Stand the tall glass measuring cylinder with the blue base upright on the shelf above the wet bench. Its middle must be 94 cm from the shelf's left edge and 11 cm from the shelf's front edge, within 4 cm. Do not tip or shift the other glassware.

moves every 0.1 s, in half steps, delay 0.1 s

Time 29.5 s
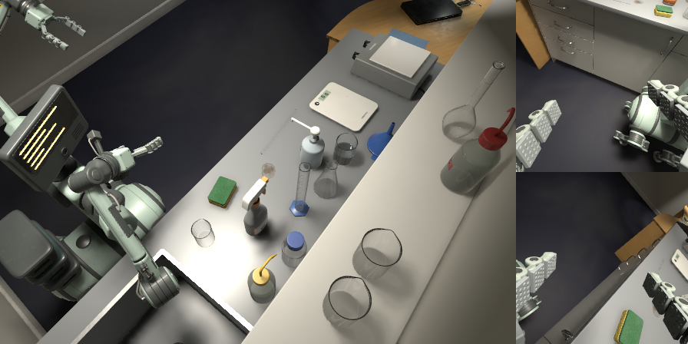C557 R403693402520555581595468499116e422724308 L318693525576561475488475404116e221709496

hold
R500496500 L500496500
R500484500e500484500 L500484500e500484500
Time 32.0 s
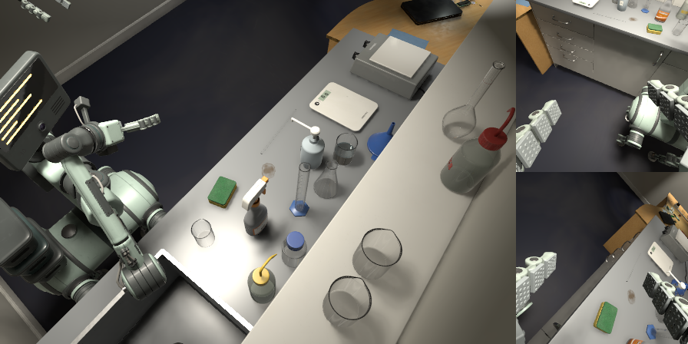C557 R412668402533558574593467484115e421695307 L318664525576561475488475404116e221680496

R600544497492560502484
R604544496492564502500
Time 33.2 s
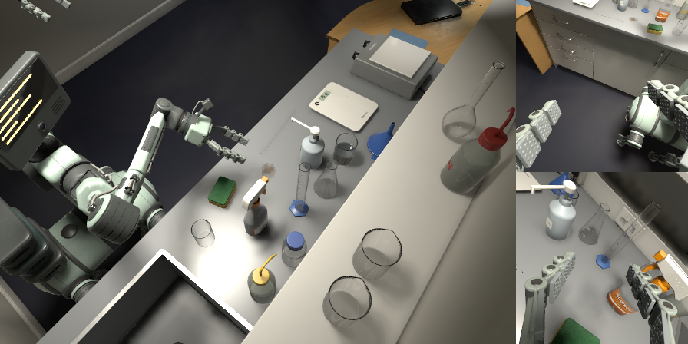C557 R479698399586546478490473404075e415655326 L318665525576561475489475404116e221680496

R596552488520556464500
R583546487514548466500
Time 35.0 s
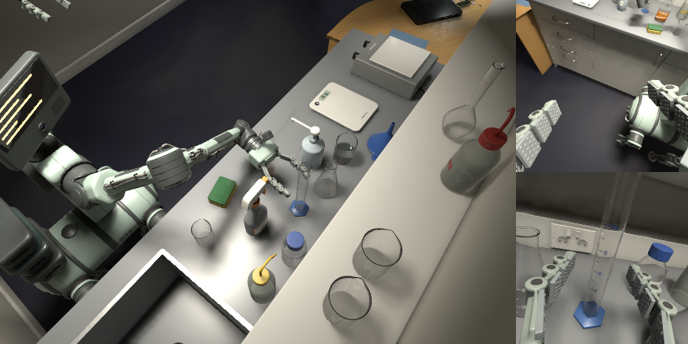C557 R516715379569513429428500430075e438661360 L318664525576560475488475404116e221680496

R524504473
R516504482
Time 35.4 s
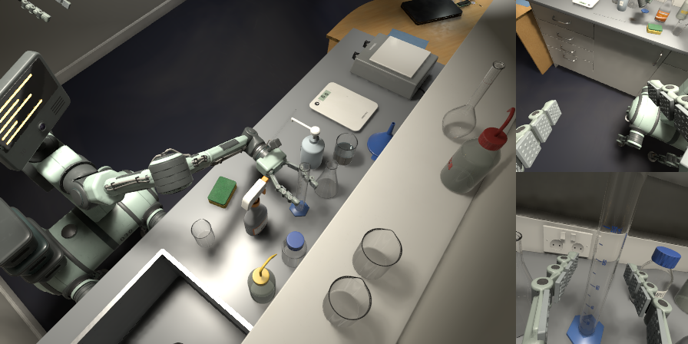C557 R521716373569511428428500431063e439663358 L318664525576560475488475404116e221680496

hold
R500500502500500500460
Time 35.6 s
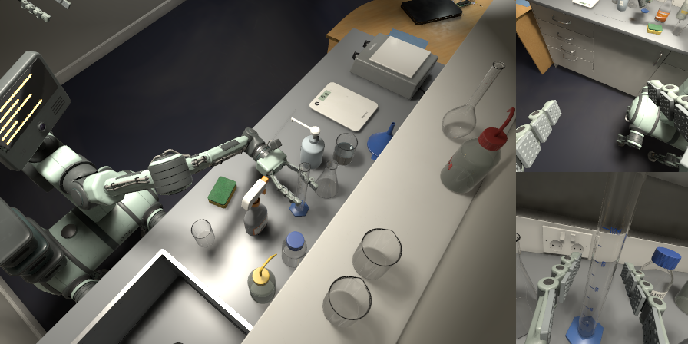C557 R521716373569511428428500431060e438663358 L318664525576560475488475404116e221680496

R500500502500500500460
R500500500500500500460
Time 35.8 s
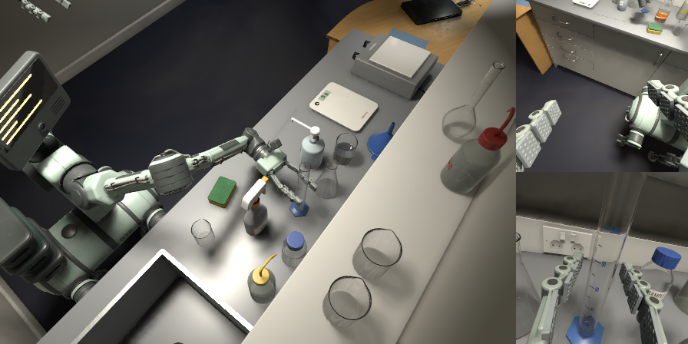C557 R521716373569511428428500431049e438663358 L318664525576561475488475404116e221680496

R498500500500500500460
R500500500500500500470
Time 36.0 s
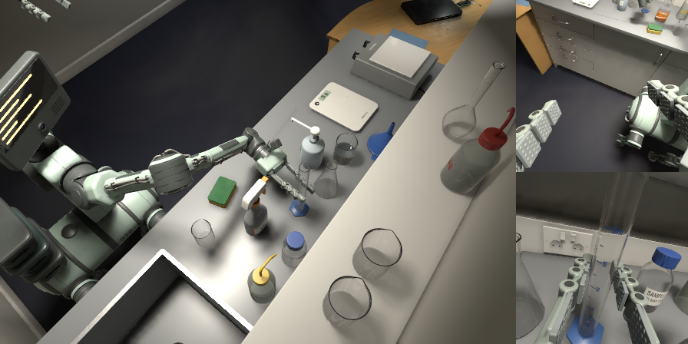C557 R521716373569511428428500431029e438663358 L318664525576561475488475404116e221680496

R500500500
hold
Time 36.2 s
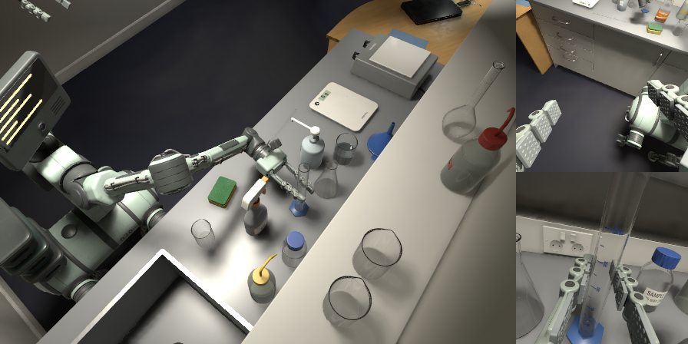C557 R521716373569511428428500431029e438663358 L318664525576561475488475404116e221680496

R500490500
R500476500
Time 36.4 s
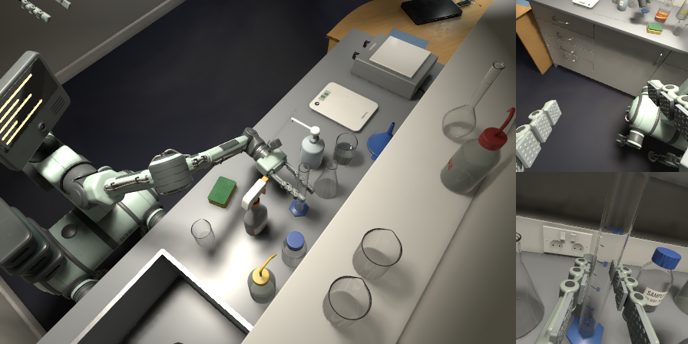C557 R521716373569511428428500431028e438663358 L318664525576561475488475404116e221680496

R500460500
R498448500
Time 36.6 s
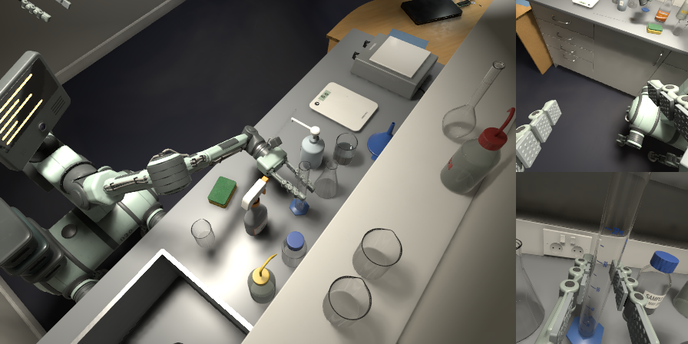C557 R521713373569511428428500431029e438662357 L318664525576561475488475404116e221680496

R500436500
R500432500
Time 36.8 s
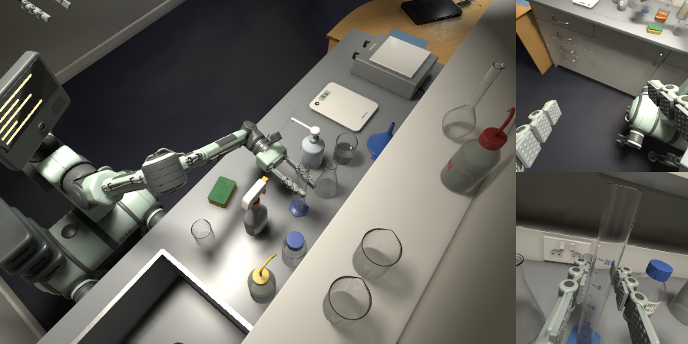C557 R521707373569512428428500431030e436660356 L318664525576561475488475404116e221680496

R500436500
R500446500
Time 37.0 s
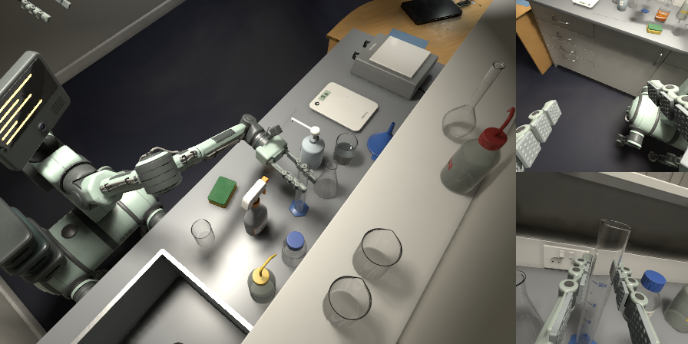C557 R521699373569512428428500431030e433657355 L318664525576561475488475404116e221680496

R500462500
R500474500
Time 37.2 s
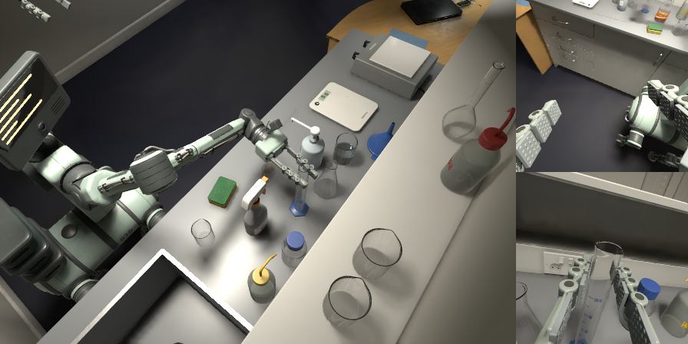C557 R521694373569512428428500431030e431655354 L318664525576561475488475404116e221680496

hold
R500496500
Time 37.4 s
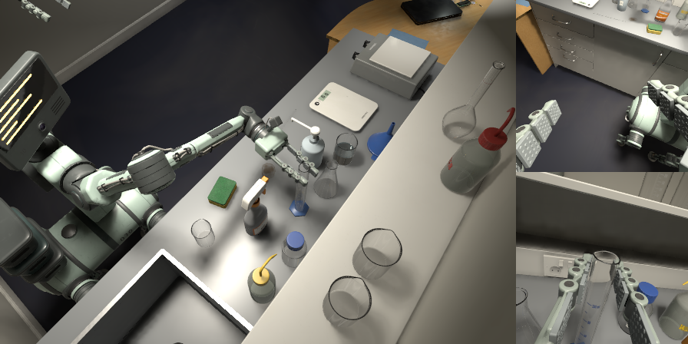C557 R521691373569512428428500431030e431654354 L318664525576561475488475404116e221680496

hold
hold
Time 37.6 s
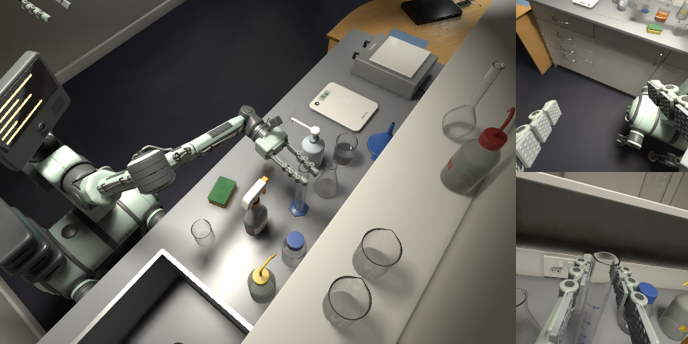C557 R521691373569511428428500431029e430654354 L318664525576561475488475404116e221680496

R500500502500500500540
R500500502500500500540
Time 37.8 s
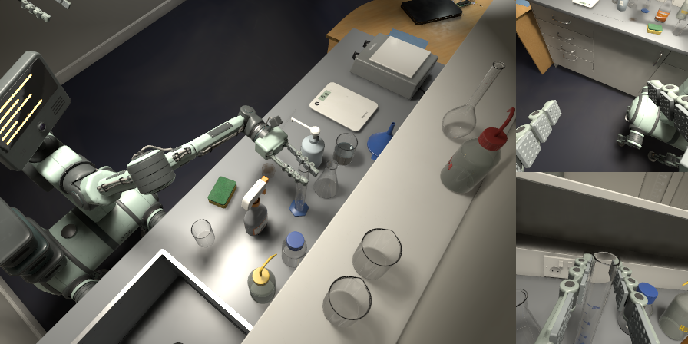C557 R521691373569511428428500431029e430654354 L318664525576561475488475404116e221680496

R500498500500500500540
R500498500500500500540
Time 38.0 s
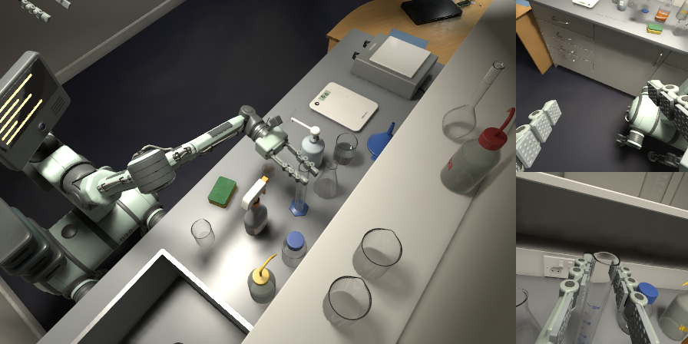C557 R521691373569511428428500431030e431654354 L318664525576561475488475404116e221680496

R500500500500500500540
R500502500500500500532
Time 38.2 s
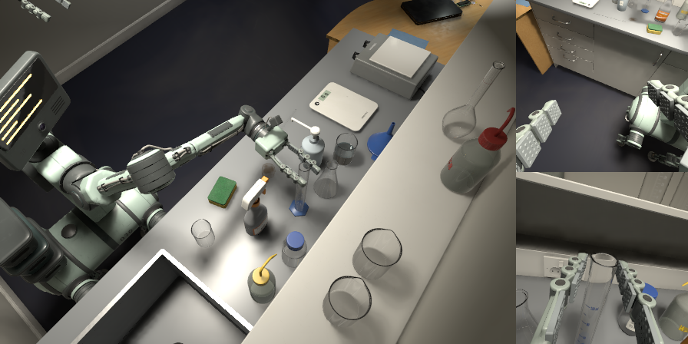C557 R521691373569511428428500431050e430654354 L318664525576561475488475404116e221680496

hold
hold
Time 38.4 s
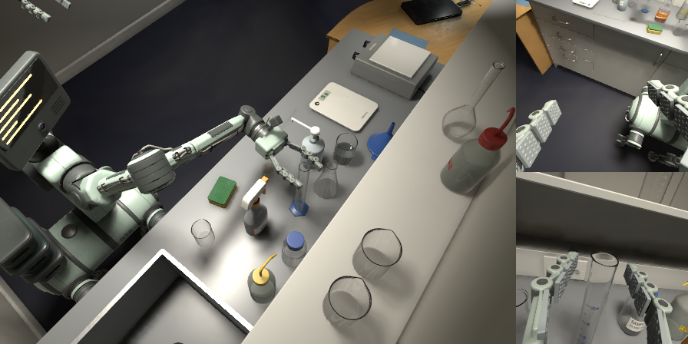C557 R521691373569511428428500431069e430654354 L318664525576561475488475404116e221680496

hold
hold
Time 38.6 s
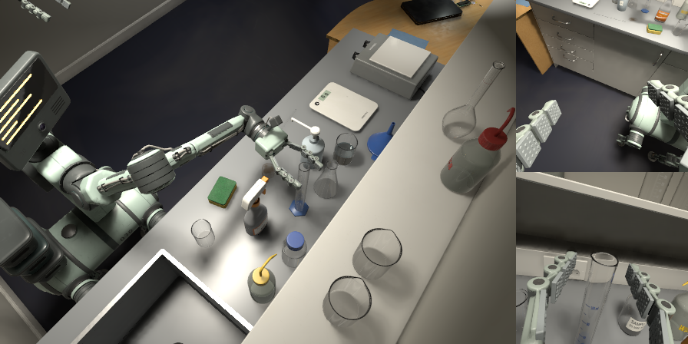C557 R521691373569511428428500431075e430654354 L318664525576561475488475404116e221680496

R497506503500504500500
R494516508500508500500
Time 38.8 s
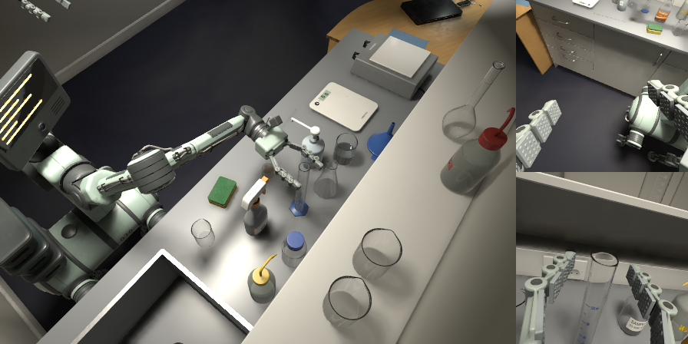C557 R521691373568511428428500431075e430654354 L318664525576561475488475404116e221680496

R493534512500512498500
R489552513500518498500
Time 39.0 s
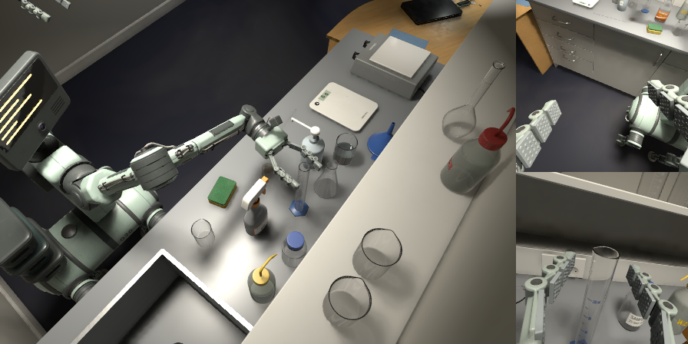C557 R520694374566511425425500434075e432654356 L318664525576561475488475404116e221680496

R490564511500520500500
R497568503500518500500
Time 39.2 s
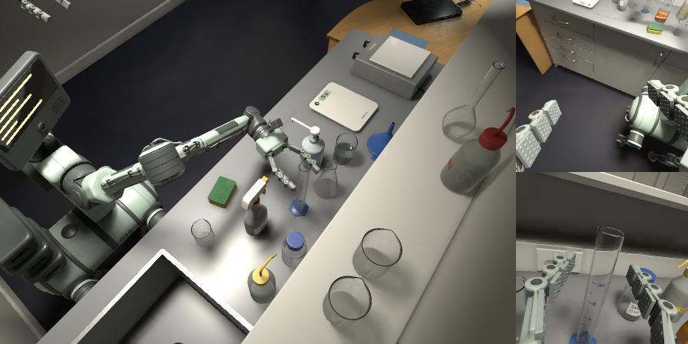C557 R519700376560511421420500440075e435657361 L318664525576561475488475404116e221680496

R501564496500514500500
R506550490500508500500
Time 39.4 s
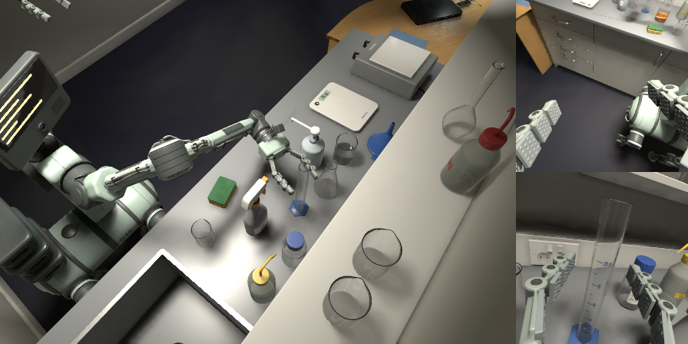C557 R519708376555510417417500445075e438660366 L318664525576561475488475404116e221680496

R507536488500504500485
R507524488
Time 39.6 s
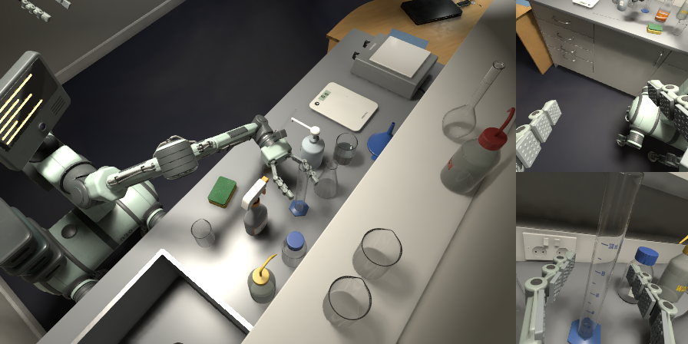C557 R519713374553510416415500447075e440664368 L318664525576561475488475404116e221680496

R504516491
hold
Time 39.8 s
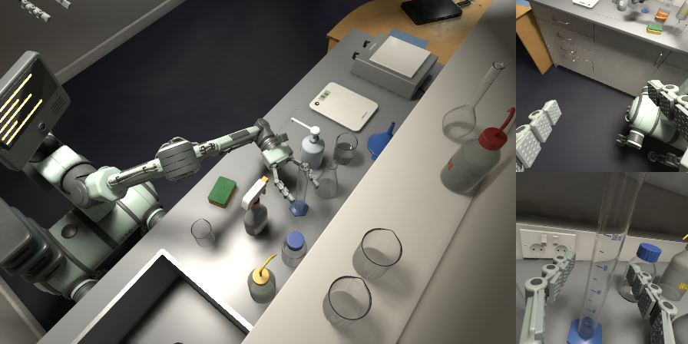C557 R520715373552510415415500448075e441665369 L318664525576561475488475404116e221680496

hold
hold
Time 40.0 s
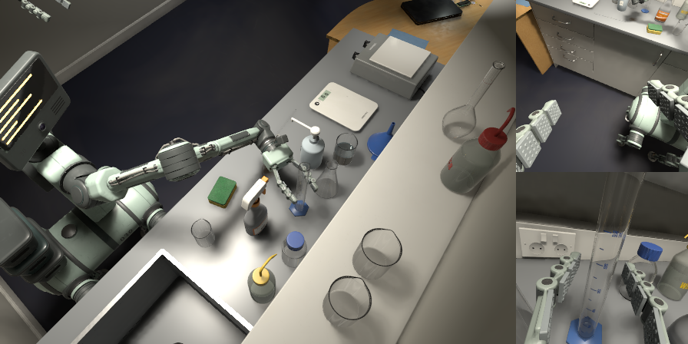C557 R520715373552510415415500447061e441666368 L318664525576560475488475404116e221680496

R500500500500500500460
R500500500500500500460
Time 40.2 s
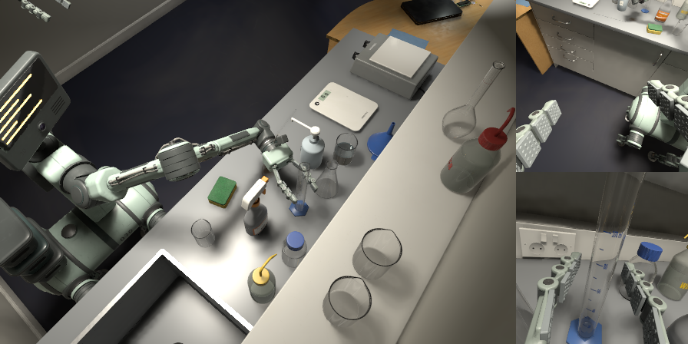C557 R520715373552510415415500447059e441665368 L318664525576561475488475404116e221680496

R500500500500500500460
R500500500500500500460
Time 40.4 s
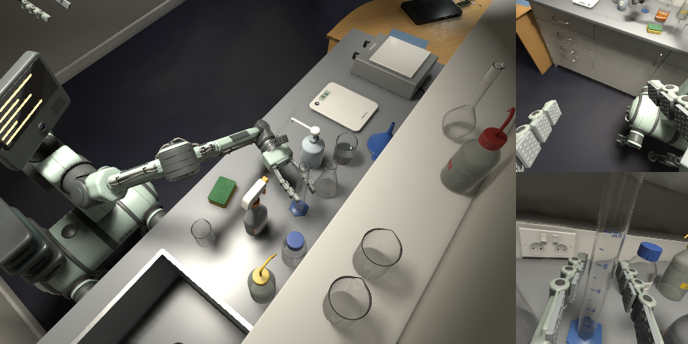C557 R520715373552510415415500447037e441665368 L318664525576561475488475404116e221680496

R500500500500500500469
hold
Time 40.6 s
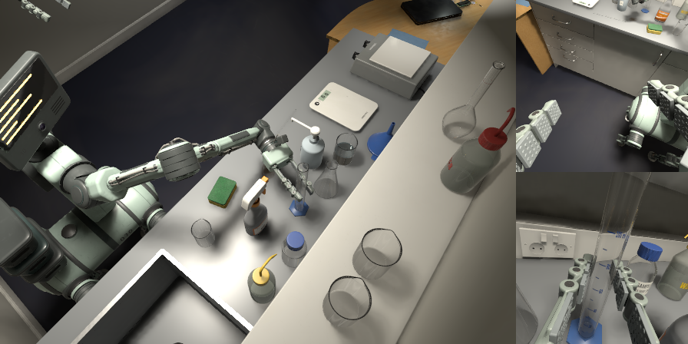C557 R520715373552510415415500447029e441665368 L318664525576561475488475404116e221680496

R500494500
R500484500
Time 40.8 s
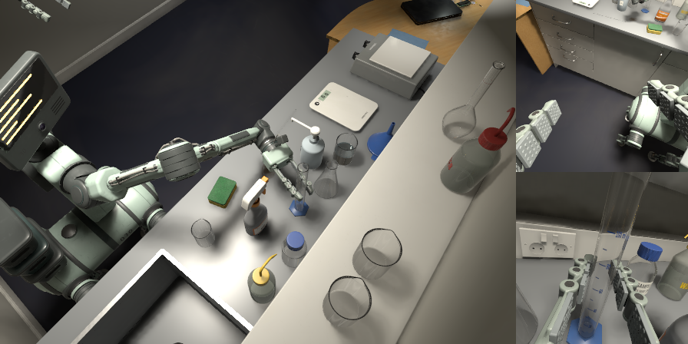C557 R520715373552510415415500447029e441665368 L318664525576561475488475404116e221680496

R500468500
R500454500
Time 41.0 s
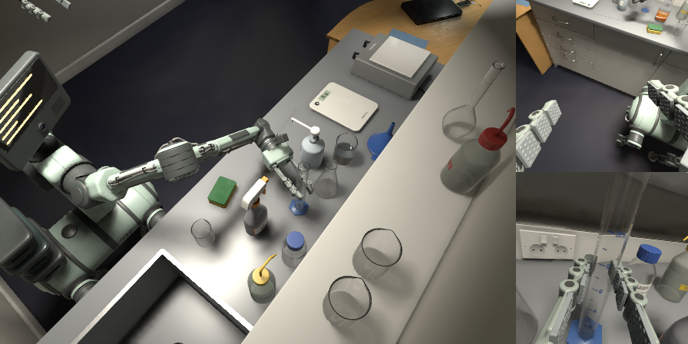C557 R520713373552510415415500447029e441665368 L318664525576561475488475404116e221680496

R500440500
R500432500
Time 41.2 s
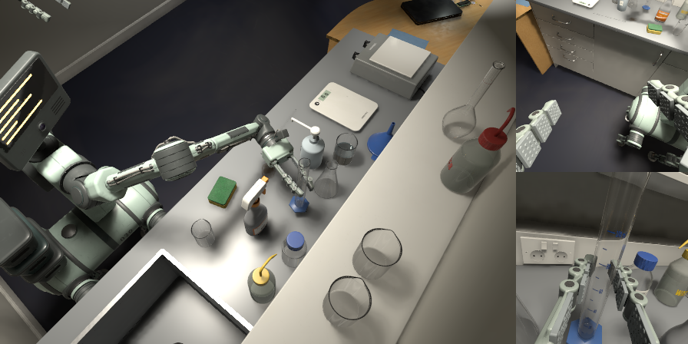C557 R520708373552510416415500447028e440663367 L318664525576561475488475404116e221680496

R498432500
R498440500
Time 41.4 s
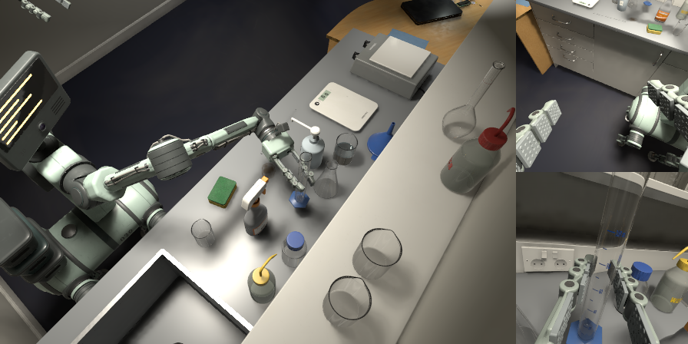C557 R520700373552511416415500447028e438660366 L318664525576561475488475404116e221680496

R500452500
R502468500
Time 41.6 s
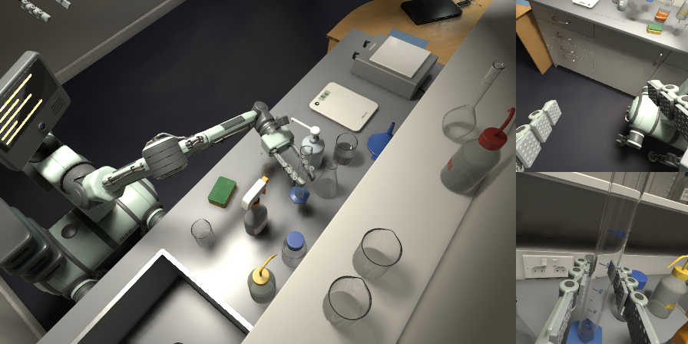C557 R520694373552511416415500447028e435657365 L318664525576561475488475404116e221680496

R500482500
R500492502
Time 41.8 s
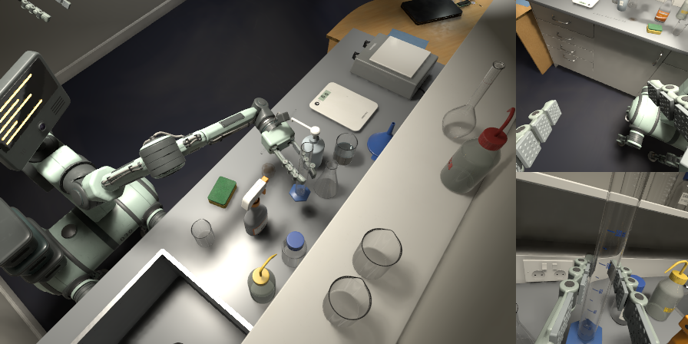C557 R520691373552511415415500447028e434656365 L318664525576561475488475404116e221680496

hold
R500500500
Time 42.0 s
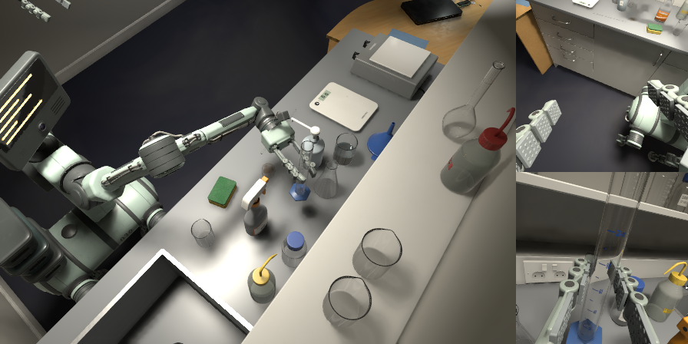C557 R520690373552510415415500447028e434655365 L318664525576561475488475404116e221680496

hold
R501490498
R505474495
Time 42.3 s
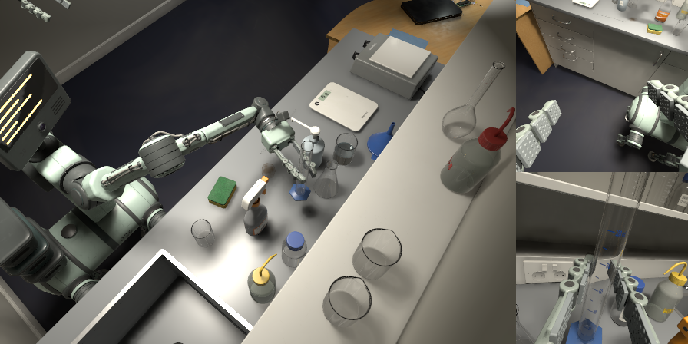C557 R520690373552510416415500447028e434655365 L318664525576561475488475404116e221680496

R510452489500496500500
R513434484500494500500
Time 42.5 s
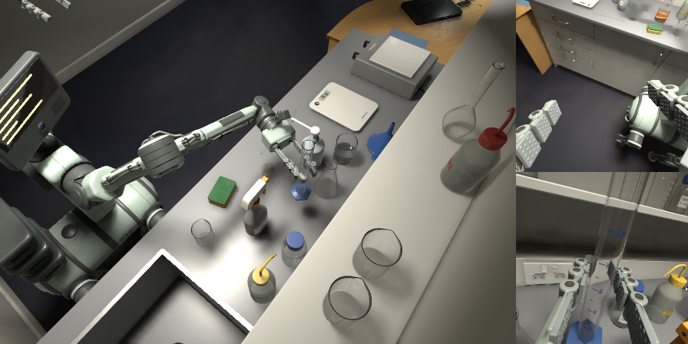C557 R521688372552510415415500447028e434655365 L318664525576561475488475404116e221680496

R518418481500494500500
R521406478500492500500
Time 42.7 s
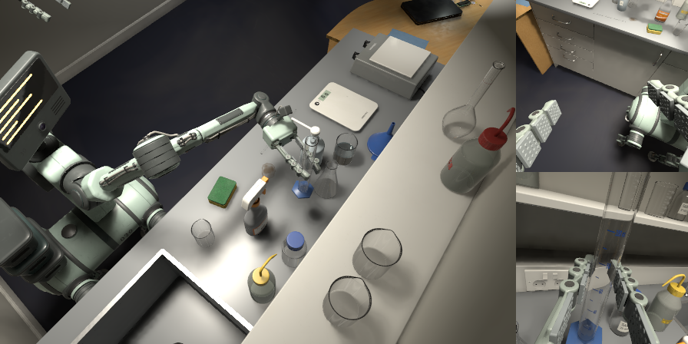C557 R522681371554511417416500445028e431653363 L318664525576561475488475404116e221680496

R525402477500490500500e484490471
R525400475498490499500e492500467
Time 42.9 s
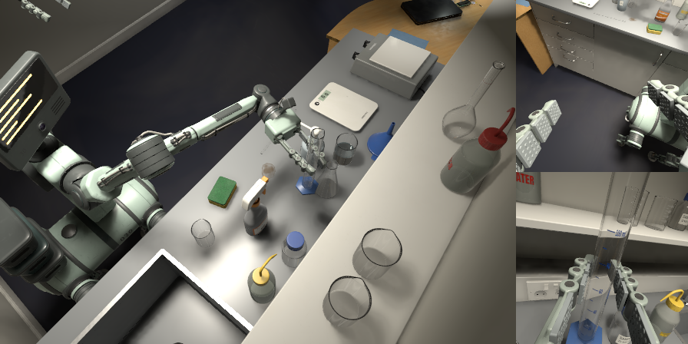C557 R525671368556511418418500443028e429650361 L318664525576561475488475404116e221680496

R528402472498490499500e490496476
R530402472500488498500e493498481
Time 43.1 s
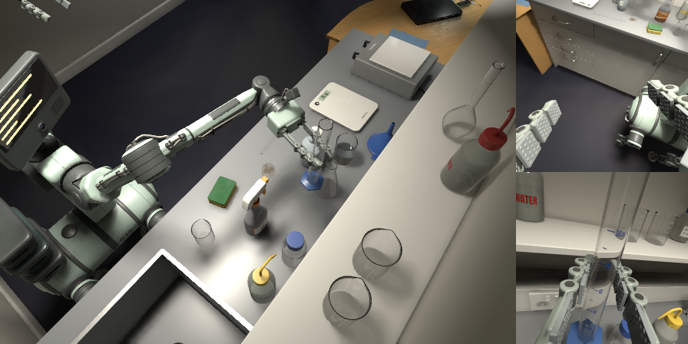C557 R528660366559511420420500440028e428650358 L318664525576560475488475404116e221680496

R530402472500486498500e498504482
R535406466500484500500e497502488
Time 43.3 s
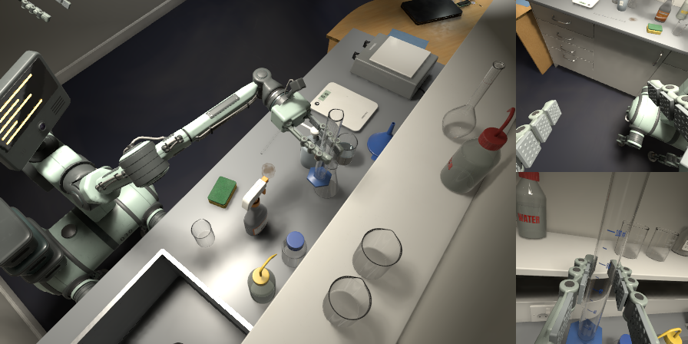C557 R531649363562511423422500437028e427650356 L318664525576561475488475404116e221680496

R544412460498482500500e498500492
R550422454498480499500
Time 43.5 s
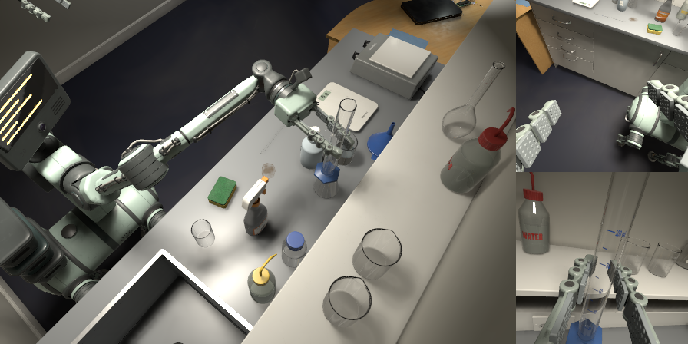C557 R535639359566511426426500433028e427650355 L318664525576560475488475404116e221680496

R561442447500476498500
R572462441500470498500
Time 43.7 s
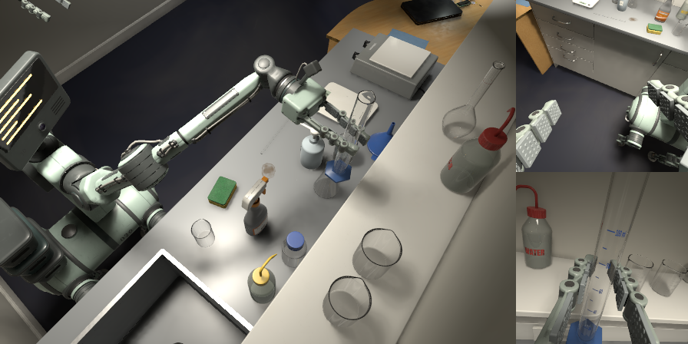C557 R540630354571511431431499428028e427650354 L318664525576560475488475404116e221680496

R578482435500468498500
R582504432500466498500
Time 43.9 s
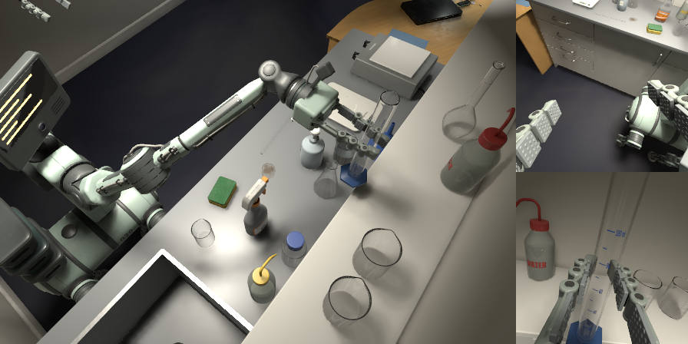C557 R548625347578511439438500421028e429652353 L318665525576560475488475404116e221680496

R577522439498466499500
R568534450500468498500
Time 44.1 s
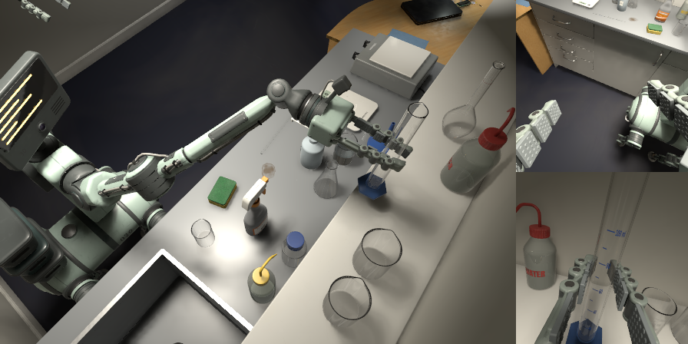C557 R556625339585511449449500414028e431656350 L318664525576560475488475404116e221680496

R550538463500476498500
R533536477500484498500
